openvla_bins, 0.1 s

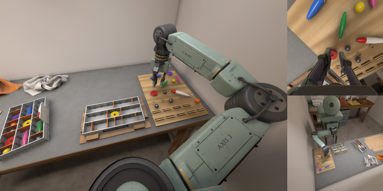R 80 -67 599, -1 70 72, 91 30 -28, 24. Base. Head -14 46. Camera 1262, 0 -69 -72

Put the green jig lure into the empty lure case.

133 127 132 128 125 125 50 128 128 128 128 128
